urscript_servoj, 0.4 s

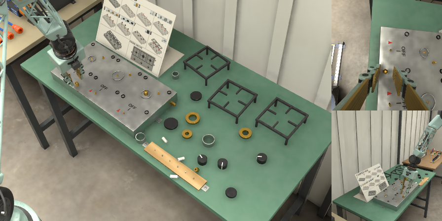R joints -29 37 120 52 12 74, 650 406 108, 14 27 -95, 99 -11 12, 39. Torso joints 147. Camera 22 -810 1435, 43 46 -78, 67 -74 -6
servoj([-0.5020, 0.6481, 2.0958, 0.9132, 0.2180, 1.2844])
rq_move(199)
set_torso([0.147])

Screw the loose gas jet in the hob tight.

servoj([-0.5253, 0.6570, 2.0362, 0.4476, 0.2859, 1.7313])
